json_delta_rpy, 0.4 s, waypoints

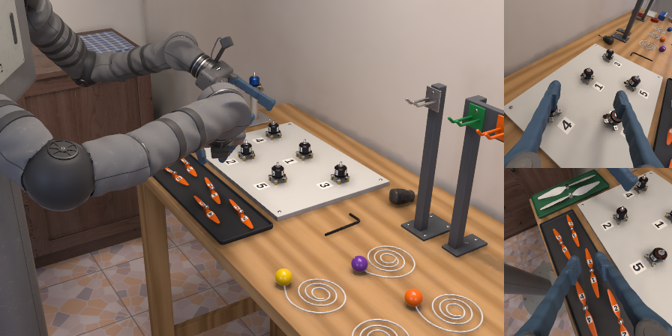R 504 -5 924, -15 72 -68, 98 21 0, 25. L 601 232 929, 78 -42 -47, -48 -88 0, 90. Camera 608 -1241 1520, -1 89 -45, 100 1 -1

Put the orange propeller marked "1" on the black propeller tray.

{"right": {"position": {"x": 6.7, "y": -31.5, "z": 60.2}, "rotation": {"roll": 0.0, "pitch": -0.1, "yaw": 0.3}, "grip": 0.64}, "left": {"position": {"x": 0.0, "y": 0.0, "z": -0.1}}}
